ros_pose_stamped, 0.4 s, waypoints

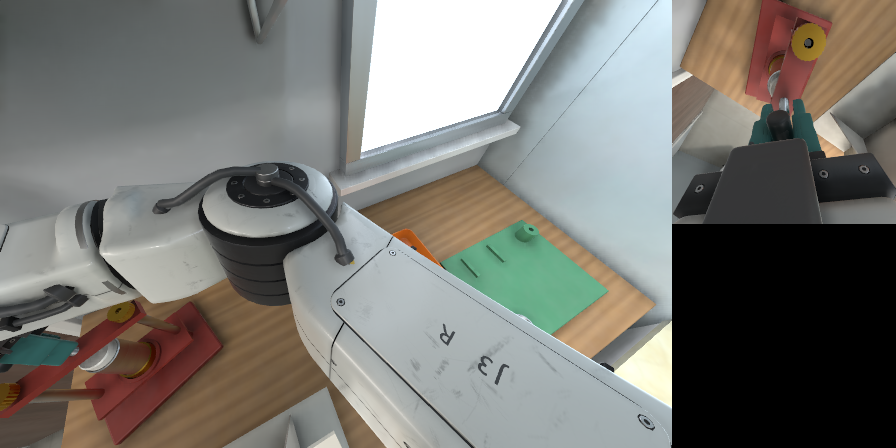R 592 566 243, 0 0 -100, -34 -94 0, 21. Base. Head -6 54. Camera 514 188 585, 58 -6 -81, -10 -99 0
pose: {position: {x: 0.5917, y: 0.5665, z: 0.2427}, orientation: {x: 0.985, y: -0.173, z: 0.000, w: 0.000}}
gripper: {position: 0.0215}
base: {forward: 0.0000, left: 0.0000, turn_left: 0.000}
head: {pan: -0.101, tilt: 0.949}

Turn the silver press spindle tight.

pose: {position: {x: 0.5935, y: 0.5660, z: 0.2422}, orientation: {x: 0.982, y: -0.188, z: 0.000, w: 0.000}}
gripper: {position: 0.0604}
base: {forward: 0.0002, left: -0.0001, turn_left: 0.000}
